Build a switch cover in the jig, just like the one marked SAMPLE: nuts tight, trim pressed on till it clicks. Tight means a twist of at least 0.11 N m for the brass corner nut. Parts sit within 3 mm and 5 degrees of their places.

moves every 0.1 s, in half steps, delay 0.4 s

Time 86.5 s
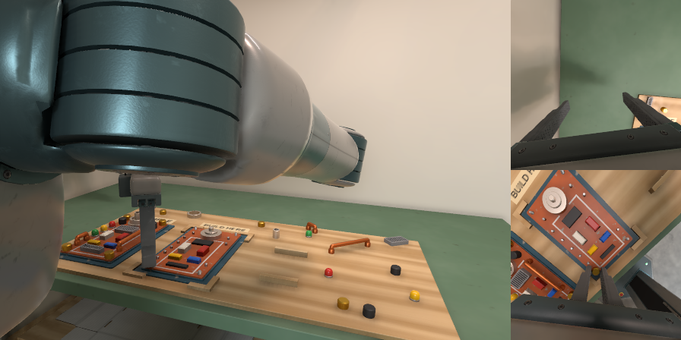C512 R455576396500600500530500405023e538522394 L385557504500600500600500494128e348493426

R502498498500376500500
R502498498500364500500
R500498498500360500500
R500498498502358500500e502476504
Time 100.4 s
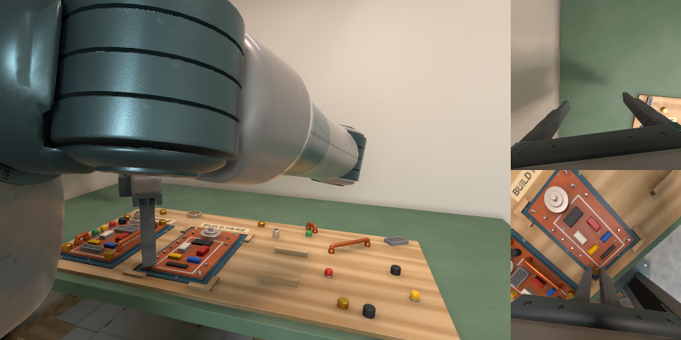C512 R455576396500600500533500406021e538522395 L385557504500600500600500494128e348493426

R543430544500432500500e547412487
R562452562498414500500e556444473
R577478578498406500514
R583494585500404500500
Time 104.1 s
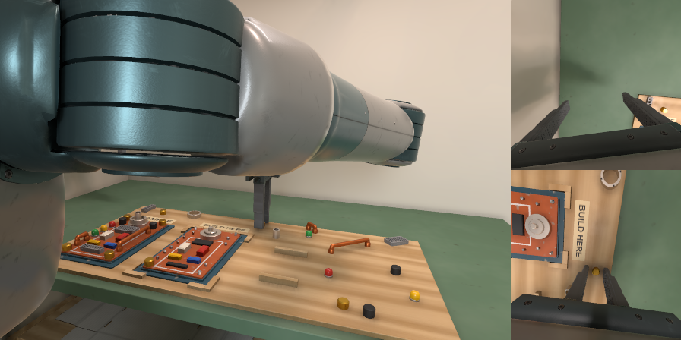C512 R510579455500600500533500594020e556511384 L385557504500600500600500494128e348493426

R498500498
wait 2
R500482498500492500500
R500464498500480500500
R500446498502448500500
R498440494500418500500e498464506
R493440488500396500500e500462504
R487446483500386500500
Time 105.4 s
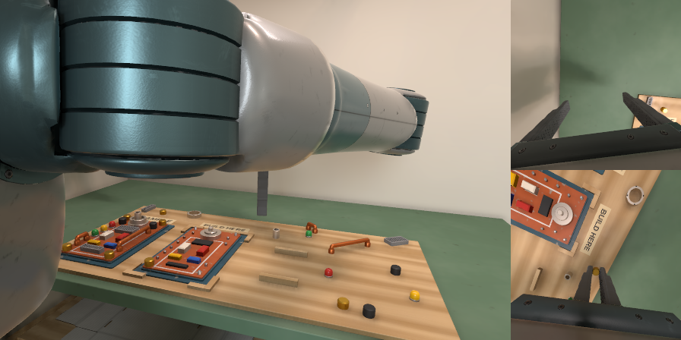C512 R509569455500600500484500599017e557504384 L385557504500600500600500494128e348493426

R465496452498384500500
R465498450500384500500
R465500450500384500500
R465502450500384500500
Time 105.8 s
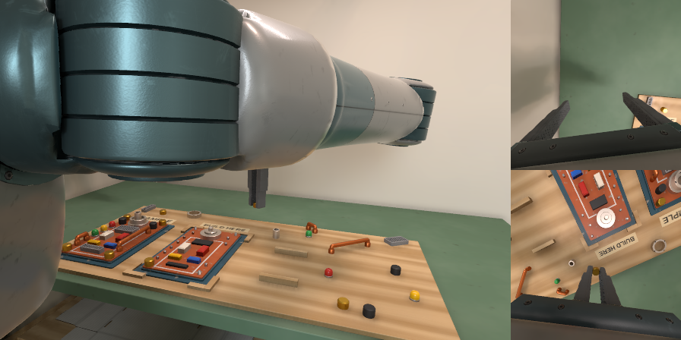C512 R505564449500600500425500566017e559502382 L385557504500600500600500494128e348493426

R467510454500384500500e500500500
R472520460500390500500e502506498
R478536469500414500500
R487548479498444500500
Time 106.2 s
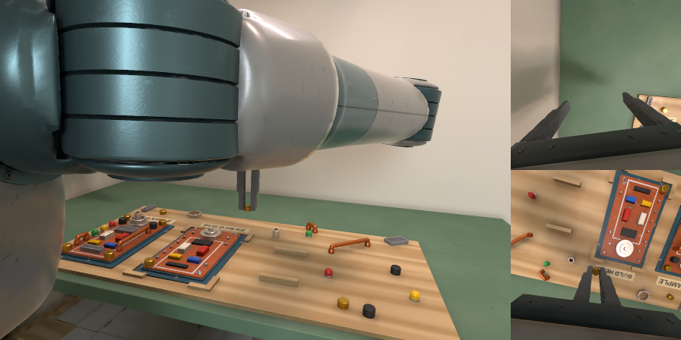C512 R499564440500600500400500504017e560502381 L385557504500600500600500494128e348493426

R493544488498472500500
R498530496
R500514498
R500506498502500500500
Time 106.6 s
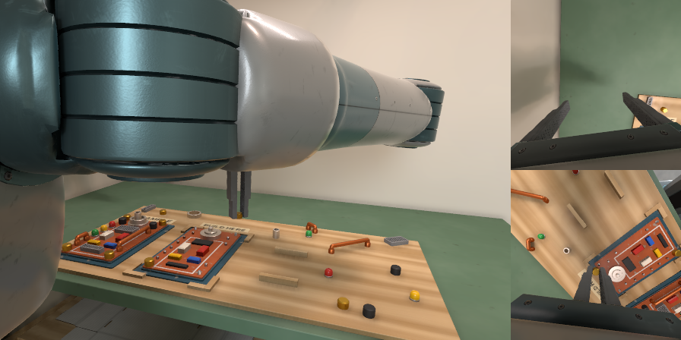C512 R494569434500600500415500447017e561504381 L385557504500600500600500494128e348493426

hold
hold
hold
hold
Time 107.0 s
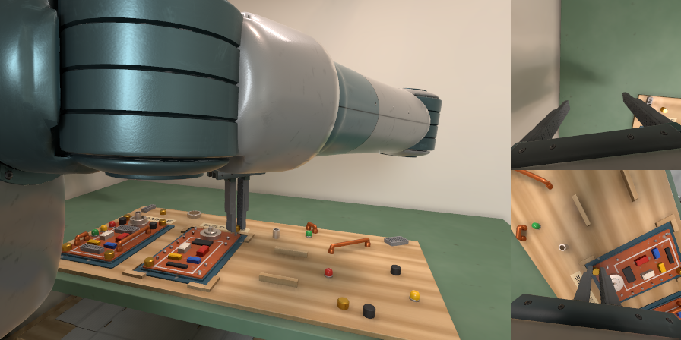C512 R494574434500600499420499440017e561507380 L385557504500600500600500494128e348493426

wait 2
R498498498
R496500500
R496504500
R498506498
R498508498
hold
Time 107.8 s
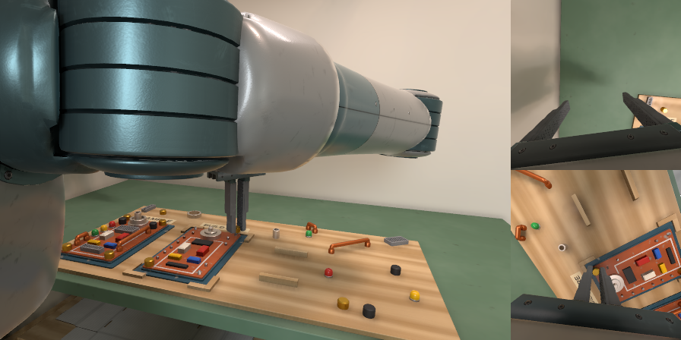C512 R494574434500600500420500440017e561507380 L385557504500600500600500494128e348493426

R500502498
hold
hold
R500500498500546500500
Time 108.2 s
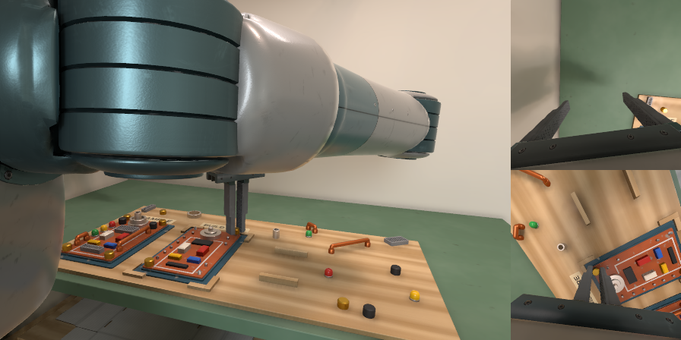C512 R494576434500600500420500440017e560507381 L385557504500600500600500494128e348493426

R500500498500592500500
R500500498500628500500
R500500498500638500500
R498500498500642500500
R498500498500642500500
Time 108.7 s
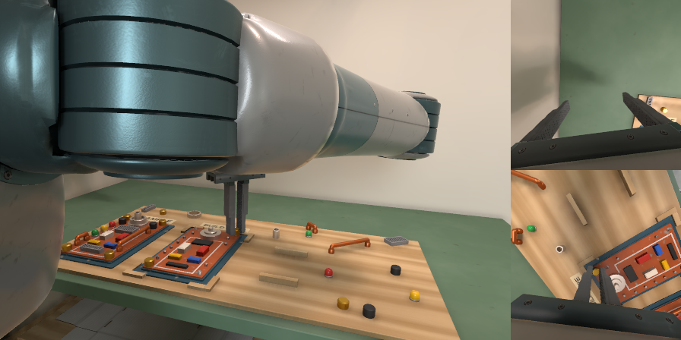C512 R494576434500600500409500459017e560508381 L385557504500600500600500494128e348493426

R498500498500642500500
R498500498500642500500e496508502
R498500498500644500500
R498500498500644500500
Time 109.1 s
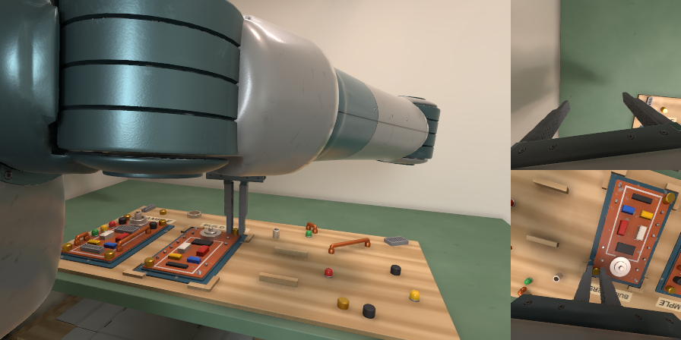C512 R494576434500600500408500539017e560510380 L385557504500600500600500494128e348493426

R498500498500642500500
R498500498500642500500
R498500498500642500500
R498500498500642500500
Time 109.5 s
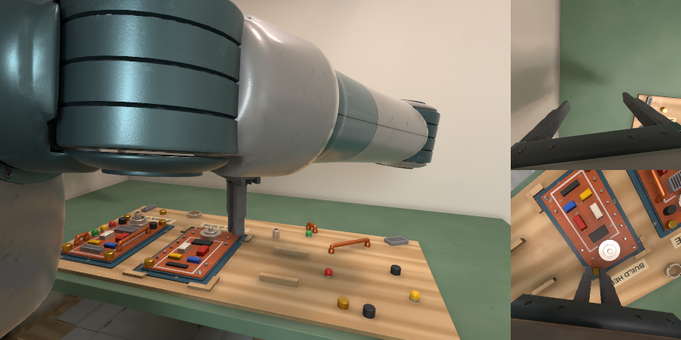C512 R494576434500600500467500595017e560511380 L385557504500600500600500494128e348493426

R498500500500642500500
R498500500500642500500e496510502
R498500500502642500500
R498500500502642500500
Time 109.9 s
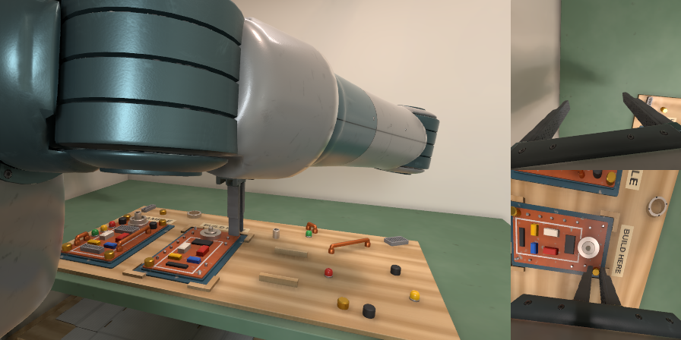C512 R494576434500600500548500588017e560514380 L385557504500600500600500494128e348493426

R498500500502642500500
R498500500500642500500
R498500500500642500500
R498500500502642500500
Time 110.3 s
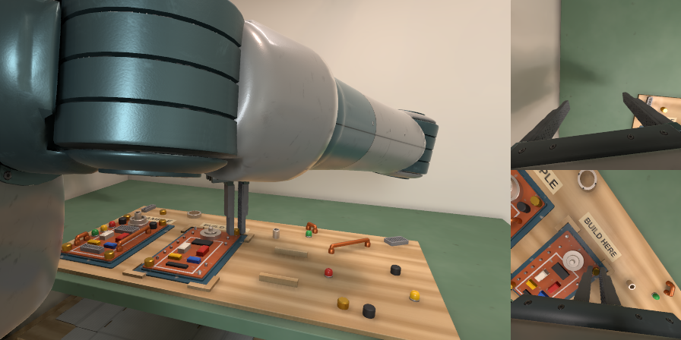C512 R494576433500600500597500523017e559515380 L385557503500600500600500494128e348493426

R500500500502642500500
R500500500500642500500
R500500500500642500500e494512502
R500500500500634500500
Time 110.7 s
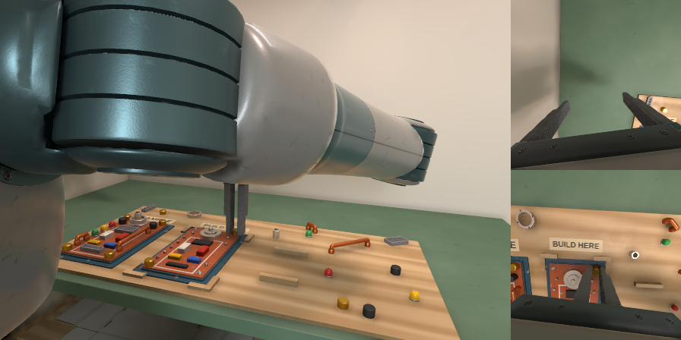C512 R494576434500600500582500443017e559518380 L385557504500600500600500494128e348493426

R500500500500596500500
R500498500500552500500
hold
hold
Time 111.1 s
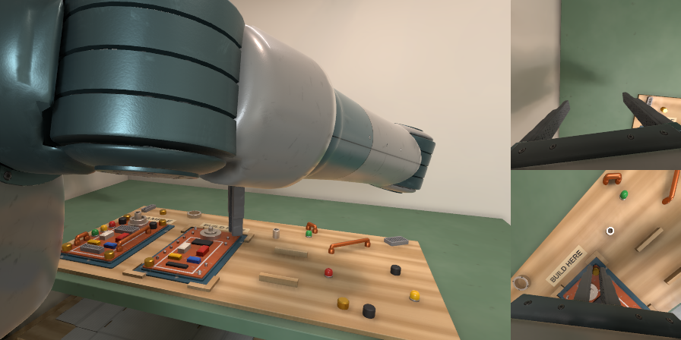C512 R494576434500600500514500401017e558520380 L385557504500600500600500494128e348493426

hold
hold
R500498498500498500515
R500496498500492500506
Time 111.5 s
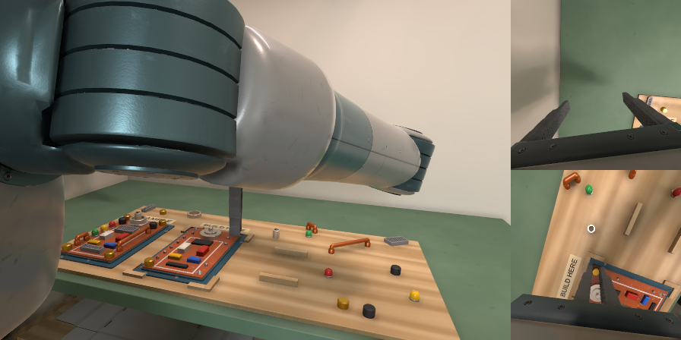C512 R494576434500600500491500400017e558521380 L385557504500600500600500494128e348493426

R500496498500456500500
R500496498500414500500
R500498498500382500500
R500498498500368500500
R500498498502366500500
